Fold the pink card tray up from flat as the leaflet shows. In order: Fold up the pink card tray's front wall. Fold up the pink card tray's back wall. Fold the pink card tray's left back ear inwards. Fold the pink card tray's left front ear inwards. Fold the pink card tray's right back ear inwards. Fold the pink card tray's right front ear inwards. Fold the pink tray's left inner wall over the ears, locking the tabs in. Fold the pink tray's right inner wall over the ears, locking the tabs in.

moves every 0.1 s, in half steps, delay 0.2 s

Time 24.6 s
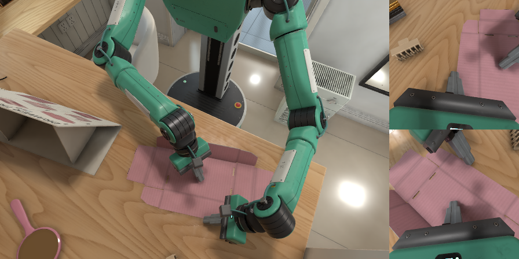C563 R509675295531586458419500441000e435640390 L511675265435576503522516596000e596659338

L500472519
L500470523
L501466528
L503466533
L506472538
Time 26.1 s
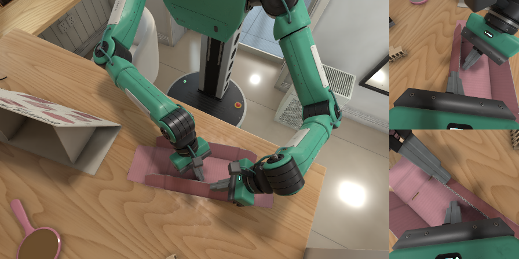C563 R509675295531585458419500441000e435640390 L516664286435576504523514596000e610660345

L531478456506474496500
L535494451508468496500
L537498450508464496500
L537500450508464496500
L535500451508464494500
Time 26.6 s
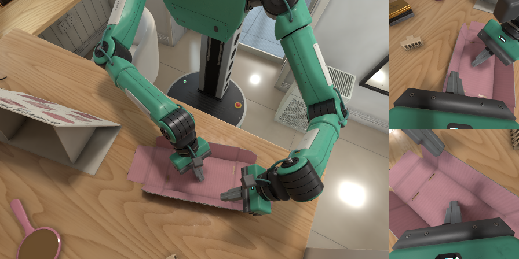C563 R509675295531585458419500441000e435640390 L523658277437577496505509599000e612656343

L535500451508466494500e498494495
L535500451508466496500
L534500453508466496500
L532500458506468496500
L520500473503480497500
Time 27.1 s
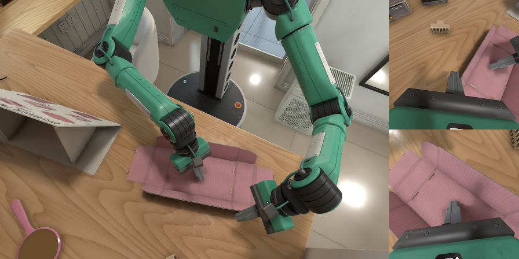C563 R509675295531585458419500441000e435640390 L532658263443580483473502596000e613653342

hold
hold
hold
hold
hold
L498502499
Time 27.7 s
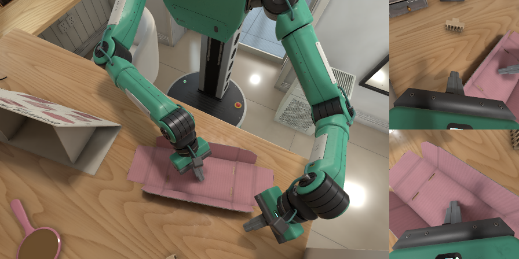C563 R509675295531585458419500441000e435640390 L536658259447582478462500593000e613651341

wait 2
L500500500
hold
L500504500500498500500
L502518505500490500500
L505536510500482500500
L507548515500476500500
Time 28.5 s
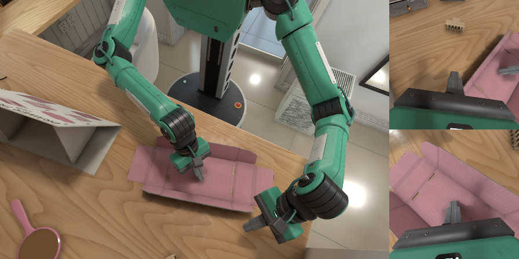C563 R509675295531585458419500441000e435640390 L536659259447582477461500592000e613652341

L508550520500476500500
L509536539500484500500
L511518559e538514537
L514506569500498500500
L512514572503498499500
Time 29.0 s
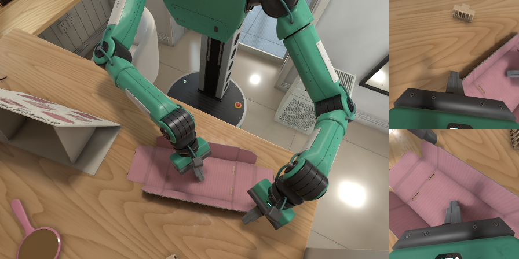C563 R509675295531585458419500441000e435640390 L538669265452581468445501584000e620657348

L499508570
L481504565503498499500
L460502554500496500500
L445504540500496500500
L436508518
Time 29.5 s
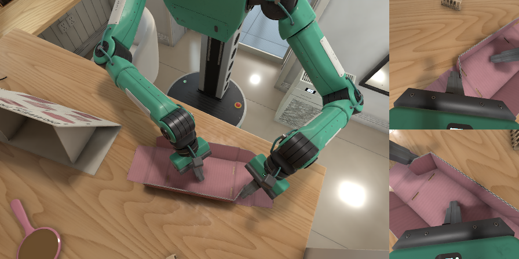C563 R509675295531585458419500441000e435640391 L538670283453582467443500582000e630657357

L438510495502498501500
L446510479
L464502476500498500500
L498478495e486500491
L527450518500496500500
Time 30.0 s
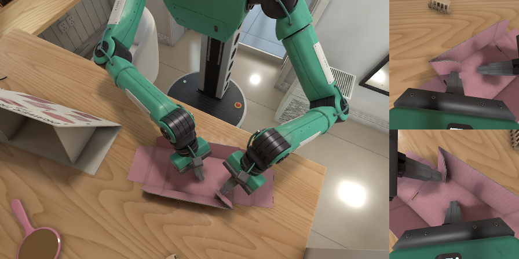C563 R509675295531585458419500441000e435640390 L523673284453582466441500581000e620662353

L546430525
L550428522
L550448539500502500500
L549474566500506500500
L547494583500510500500e572480553
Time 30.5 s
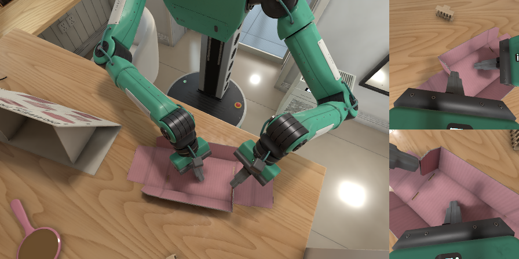C563 R509675295531585458419500441000e435640390 L531658288454582465440500580000e624657352

L544500590500512500500
L544504592501512498500
L544504592501512498500e564484572
L544506592502512501500e548510581
L539514586502510501500e528536582
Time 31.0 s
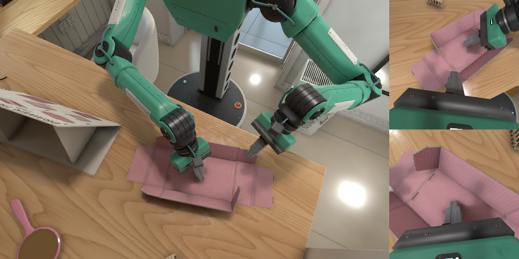C563 R509675295531585458419500441000e435640390 L544657310452582469447501585000e643650366

L524550551501506498500
L507582509
L492566468
L487530442
L486508431500498500500
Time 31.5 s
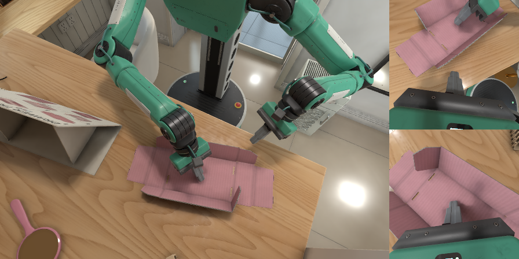C563 R509675295531585458419500441000e435640390 L550668323450582472452500588000e649658384

L484502431500494500500
L474500437500490500500e465504449
L457500447500488500500e453516447
L441502468499488502500e445526451
L434502489499488502500e443532458
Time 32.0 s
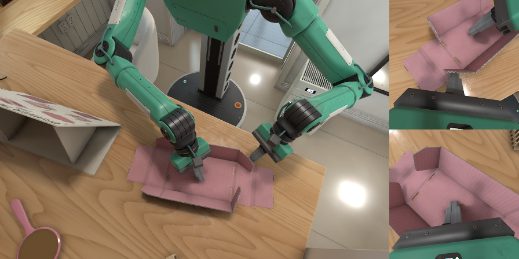C563 R509675295531585458419500441000e435640390 L545671306451582470448500585000e644657373

L438506514500490500500
L445510529500490500500
L461510539500490500500
L475502540499492502500
L493470514499492502500
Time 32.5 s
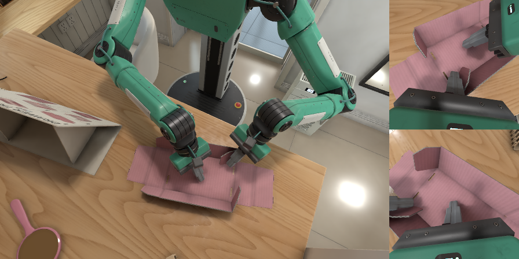C563 R509675295531585458419500441000e435640390 L530672307455582465440500580000e631664364

L501438490500492500500
L505426474503488499500
R496514499 L505436474505482498500
R486490503 L498462476505474498500
R471460509 L492486476506468496500
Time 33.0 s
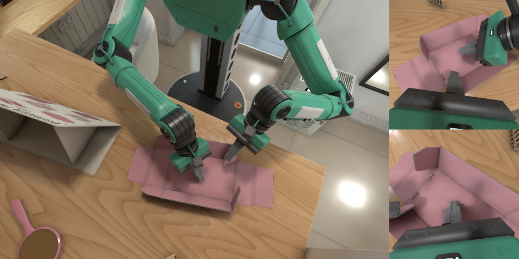C563 R509675295531585458419500441000e435640390 L529661307458582462432500573000e626663359

R450430510 L488502481508466494500
R432420506 L486502485508464494500e456498469
R420426491498504499500 L487506483508464494500e465486468
R417440477498512499500 L488508481508464494500e470476466
R419464460496524499500 L487512478508466494500e469478468
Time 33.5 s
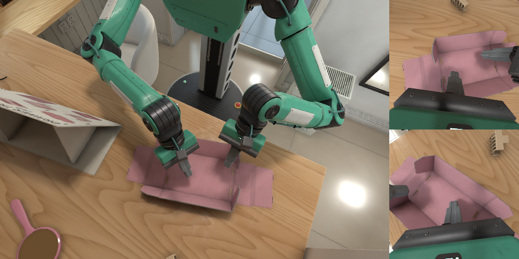C563 R498662296530586458419500442000e427635391 L526658301474587457414499550000e615662349

R425488450494532498500 L482518479508468496500e470478470
R425500441494536498500 L475534480505472498500e477478475
R430504441494536498500 L470548483503480497500e486480480
R437504446494534498500 L472556488503490499500e486496491
R446504455494530498500 L477554492
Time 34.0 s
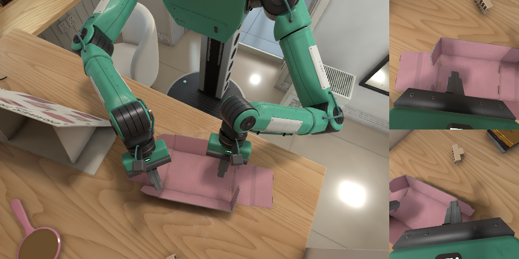C563 R477656283520584449407500463000e422630392 L521665295490590458403500524000e608656341

R469500474496518501500 L487548500
R489498494 L495536502
L499518504
hold
hold
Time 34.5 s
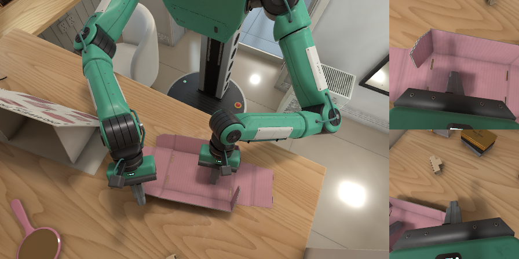C563 R468657275511582444402500480000e425627390 L518676293491590458402500521000e606657341

hold
hold
hold
R498518499 L499520502
R497538497 L499522502503500499500
R496556494
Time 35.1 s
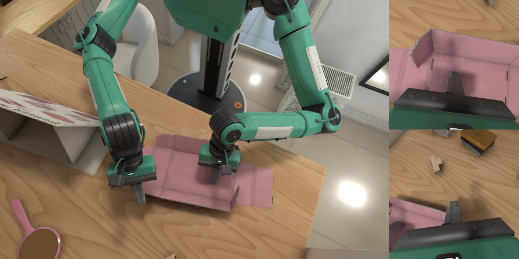C563 R468657275511582444402499480000e425628390 L518676293491590458402500521000e606657341

R497558497500498500500
R504542525
R508518554
R509504569500494500500
R512514574503488499500e451534536
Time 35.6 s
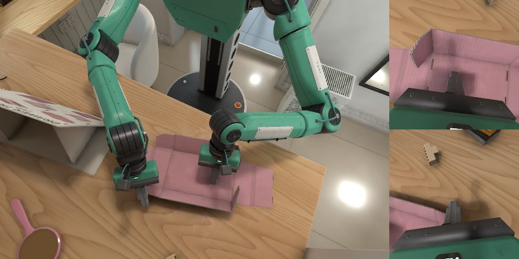C563 R469669277512582443402499479000e425634392 L518676293491590457402500521000e606657341

R523524568504484499500e468536529
R542516555502482501500
R556510533502482501500
R567508515502480501500
R571510491500480500500
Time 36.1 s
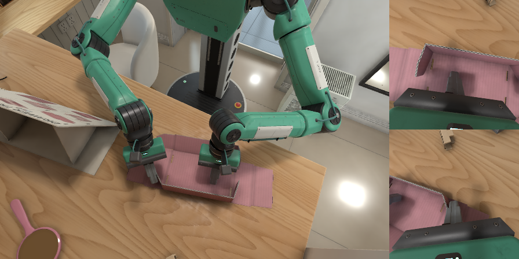C563 R475670293518582445405500468000e414640399 L518676293491590457402500521000e606657341

R563512474500482500500
R543510462500484500500
R523502466500486500500
R500476494501488498500
R480448527501488498500
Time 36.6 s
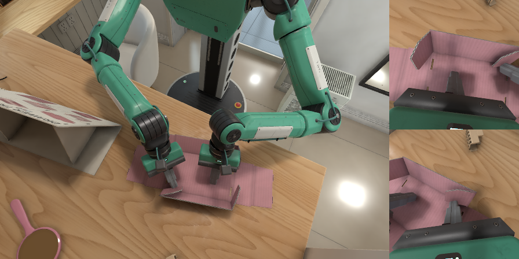C563 R489672288526582449412499453000e424640394 L518676293491590457402500521000e606657341

R464430540498488499500
R460428541500488500500
R467448556500488500500
R478472579500490500500
R487492597500494500500
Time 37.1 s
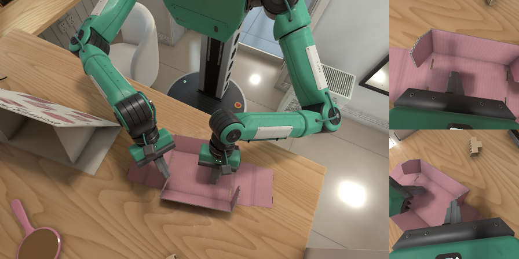C563 R483658295532582452417500444000e416635396 L518676293491590457402500521000e606657341

R492500601500494500500
R493506602503494499500
R493506602503494499500
R493504602502494501500
R495512596
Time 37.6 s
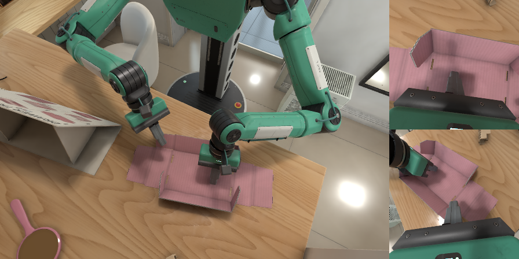C563 R480656320535582454421500439000e400639408 L518676293491590457402500521000e606657341

R496548558
R497582514
R494568468501498498500
R490532443
R487510430503492503500
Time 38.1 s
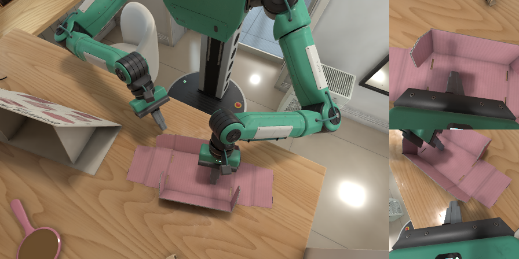C563 R479668335536582455422500437000e392646420 L518676293491590457402500521000e606657341

R490506428507484505500
R499500432506478506500
R516500438506476506500
R539500450506476508500
R556500463506476508500
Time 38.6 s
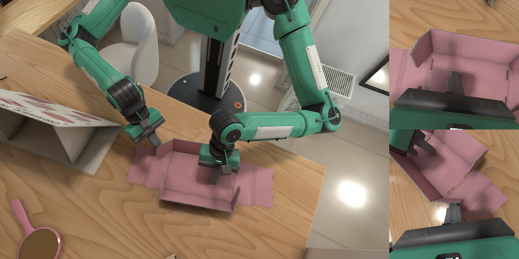C563 R477670317538585463431500428000e399643411 L518676293491590457402500520000e606657341

R563506484506476508500
R562510505506476508500
R551510523504478508500
R535502527502482507500
R502478507502484505500
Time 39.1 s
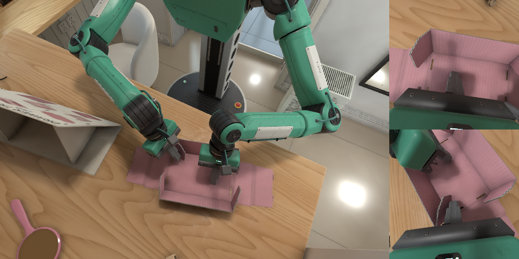C563 R492672312539589477449500414000e414638398 L518676293491590457402500520000e606657341

R474450482504484506500
R457434476504484506500e508456484
R457434485502484505520
R462450488502486507500
R473468486504488508538
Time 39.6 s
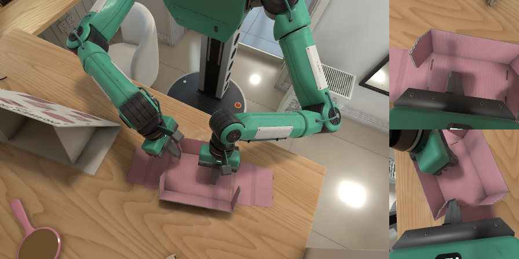C563 R489662311536592485463500407000e417631395 L518676293491590457402500520000e606657341

R486486486504488508500
R490494486501490509523
R492498487501492509500
R492498487502492507523
R495500485502492507500
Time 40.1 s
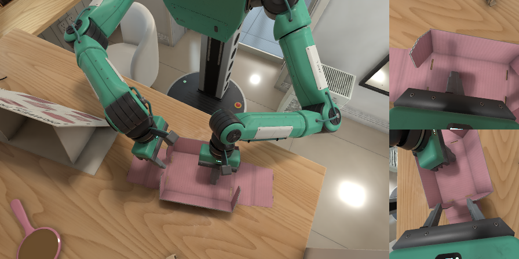C563 R484656307531595491473499404064e420623392 L518676293491590457402500520000e606657341

R495502485502492507524
R495500485502490507500
R494500487502492507500
R494500492501496504500
hold
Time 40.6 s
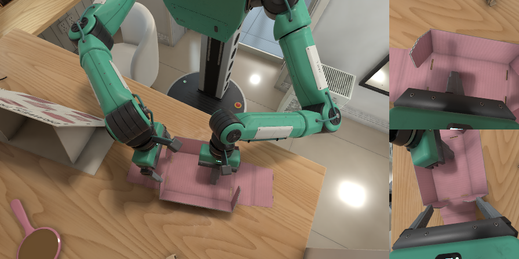C563 R482656303525597495481500402109e426619388 L518676293491590457402500520000e606657341

hold
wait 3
R500502500
hold
hold
hold
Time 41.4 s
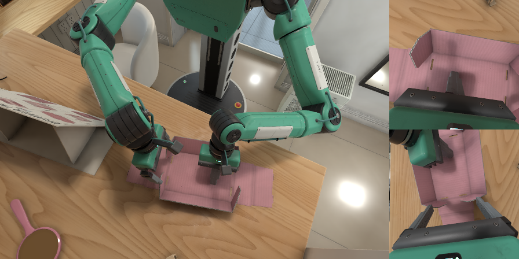C563 R482656303524597495482500402109e428618388 L518676293491590457402500520000e606657341

R498512506500496500500
R497524509500494500500
R497524508
R499514504500500500481
R501512503
R502516501500500500470 L499518504
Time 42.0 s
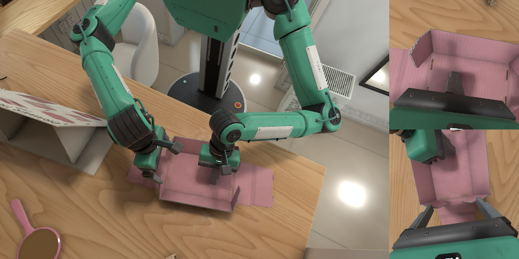C563 R482660304524597496484500401108e427620388 L518676293491590457402500520000e606657341

R504518501 L497490503
R502520501500502500480 L496456505e490476481
R503524503500504500500 L497414503e495446466
R502524505499504502486 L509396503e509420463
R502530507 L543424498e543432488
